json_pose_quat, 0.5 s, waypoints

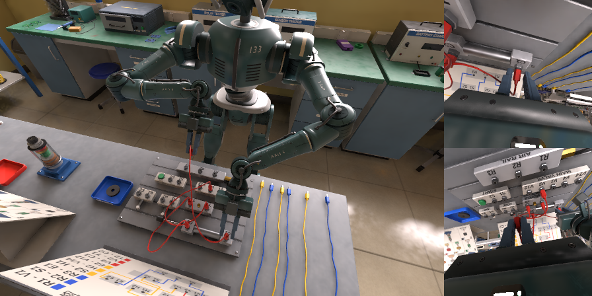R 425 -82 164, 64 0 -77, -1 100 0, 13. L 629 104 63, 67 0 -74, 0 100 -1, 23. Base. Camera 860 143 710, -65 -17 -74, -27 96 1
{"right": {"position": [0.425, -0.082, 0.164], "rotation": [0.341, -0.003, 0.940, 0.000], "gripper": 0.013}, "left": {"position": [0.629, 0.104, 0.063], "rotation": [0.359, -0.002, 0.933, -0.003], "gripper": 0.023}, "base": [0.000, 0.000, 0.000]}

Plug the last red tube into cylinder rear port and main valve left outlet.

{"right": {"gripper": 0.000}, "left": {"position": [0.579, 0.110, 0.126], "rotation": [0.296, -0.002, 0.955, -0.003]}}
